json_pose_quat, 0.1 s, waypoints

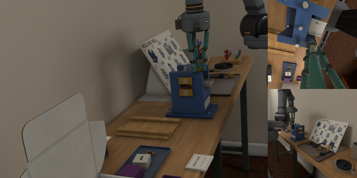R 391 158 199, 0 0 -100, -51 -86 0, 26. Base. Camera 82 1393 511, 41 -87 -28, -91 -39 -12
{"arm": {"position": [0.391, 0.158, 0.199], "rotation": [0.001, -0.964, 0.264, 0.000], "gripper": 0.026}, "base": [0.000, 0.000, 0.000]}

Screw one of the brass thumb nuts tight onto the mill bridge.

{"arm": {"position": [0.392, 0.159, 0.200], "rotation": [0.001, -0.916, 0.401, 0.000], "gripper": 0.012}}
